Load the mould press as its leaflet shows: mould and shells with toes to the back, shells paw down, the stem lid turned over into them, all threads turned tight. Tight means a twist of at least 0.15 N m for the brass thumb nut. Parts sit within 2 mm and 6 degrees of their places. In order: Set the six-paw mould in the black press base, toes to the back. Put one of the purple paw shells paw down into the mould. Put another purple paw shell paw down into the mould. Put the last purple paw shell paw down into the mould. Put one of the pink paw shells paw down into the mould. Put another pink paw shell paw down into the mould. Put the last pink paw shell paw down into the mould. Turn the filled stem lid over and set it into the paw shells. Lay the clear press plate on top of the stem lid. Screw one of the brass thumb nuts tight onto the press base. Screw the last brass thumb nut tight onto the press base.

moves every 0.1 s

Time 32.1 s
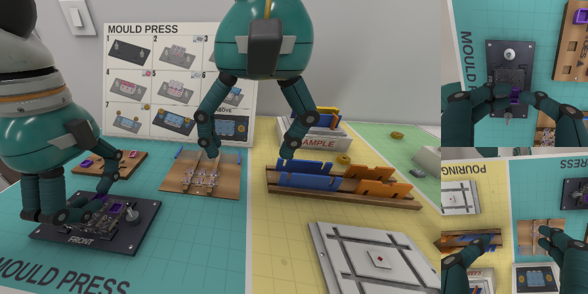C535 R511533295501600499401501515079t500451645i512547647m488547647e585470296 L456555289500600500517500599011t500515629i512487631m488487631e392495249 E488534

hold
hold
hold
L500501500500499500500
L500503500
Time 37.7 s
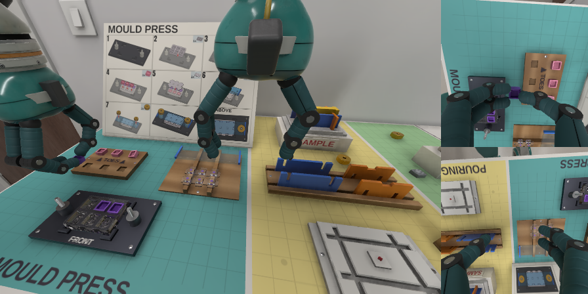C535 R511533295501600499401501515079t500451645i512547647m488547647e585470296 L441548302500600501516499599011t500515630i512487631m488487631e389489248 E488534

L527506463
L519512474
L510517486
L504517495
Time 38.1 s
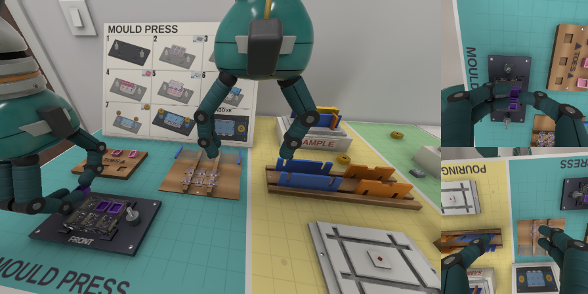C535 R511533295501600499401501515079t500451645i512547647m488547647e585470296 L450552290500600500516500599011t500515630i512487631m488487631e389493246 E488534

L501511499
hold
L500500500500501500500
hold
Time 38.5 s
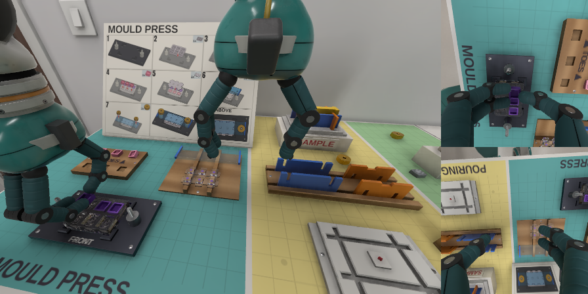C535 R511533295501600500401501515079t500451645i512547647m488547647e585470296 L450555290500600500516500599011t500515630i512487631m488487631e389494246 E488534

hold
L500501501
L500502501
L500503500
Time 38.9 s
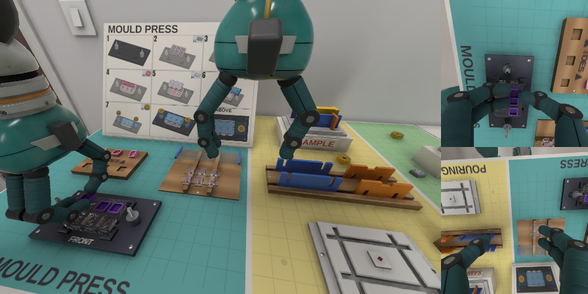C535 R511533295501600499401501515079t500451645i512547647m488547647e585470296 L450555290500600500517500599011t500515630i512487631m488487631e389494246 E488534

L500504500
L500504500
L500503500
L500502500
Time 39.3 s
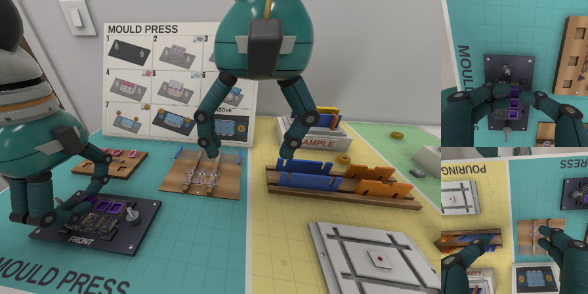C535 R511533295501600499401501515079t500451645i512547647m488547647e585470296 L450557290500600500517500599011t500515630i512487631m488487631e389495246 E488534

L500502500
hold
hold
hold
Lt500496498i500503499m500503499
